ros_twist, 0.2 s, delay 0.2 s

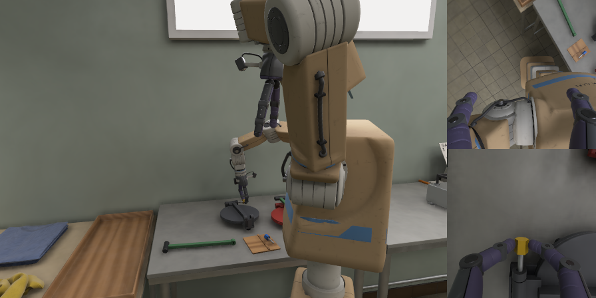R 413 -502 922, -10 -10 -99, -62 78 -1, 17, tips 0 -17 146, 0 17 146. L 130 223 1407, 14 0 -99, 0 -100 0, 126, tips 0 75 146, 0 -74 147. Base. Camera 1 801 1473, 37 -91 -19, -93 -37 -3

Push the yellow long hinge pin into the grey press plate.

right_twist: {linear: {x: 0.041, y: 0.030, z: 0.000}, angular: {x: 0.00, y: 0.00, z: 0.00}}
right_gripper: {position: 0.001}
right_thumb: {thumb_x: 0.000, thumb_y: 0.000, thumb_z: 0.000}
right_index: {index_x: 0.000, index_y: 0.000, index_z: 0.000}
left_twist: {linear: {x: 0.000, y: 0.000, z: 0.000}, angular: {x: 0.00, y: 0.00, z: 0.00}}
left_gripper: {position: 0.126}
left_thumb: {thumb_x: 0.000, thumb_y: 0.000, thumb_z: 0.000}
left_index: {index_x: 0.000, index_y: 0.000, index_z: 0.000}
cmd_vel: {linear: {x: 0.000, y: 0.000}, angular: {z: 0.00}}
